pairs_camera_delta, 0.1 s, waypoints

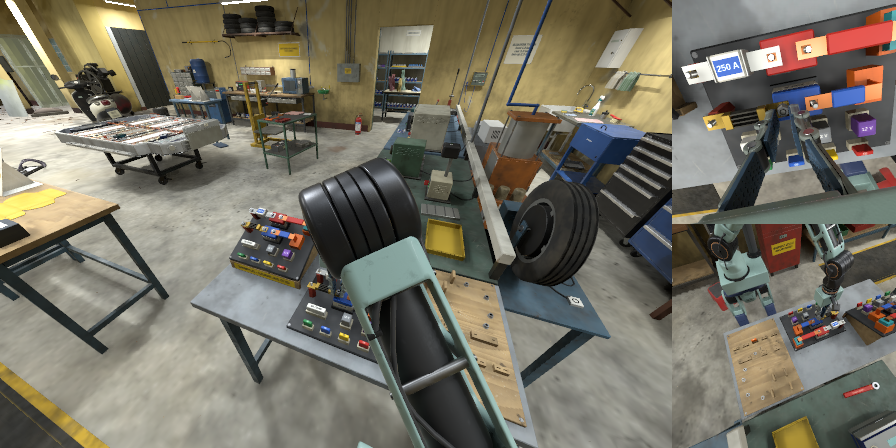R 6 215 731, 0 81 59, 96 17 -24, 17. Base. Camera 691, 0 -81 -59

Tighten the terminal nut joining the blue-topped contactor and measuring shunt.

position x=+5 y=-7 z=-4 rotation rx=+0.0 ry=-40.0 rz=-29.3 grip=+5 | base forward=+0 left=+0 turn_left=+0.0
